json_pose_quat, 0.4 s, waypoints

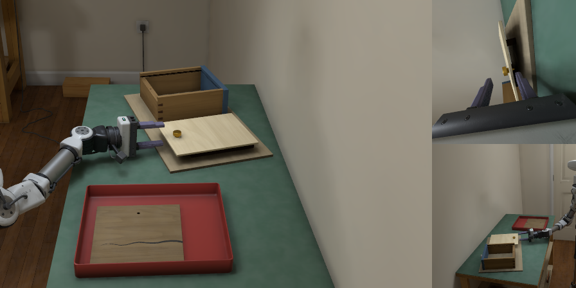R 753 -132 62, 93 -36 -6, -5 3 -100, 50. Base. Camera -182 -1336 865, 61 63 -48, 73 -68 4
{"arm": {"position": [0.753, -0.132, 0.062], "rotation": [0.389, -0.408, 0.605, -0.563], "gripper": 0.050}, "base": [0.000, 0.000, 0.000]}

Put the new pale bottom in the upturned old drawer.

{"arm": {"position": [0.780, -0.140, 0.057]}}
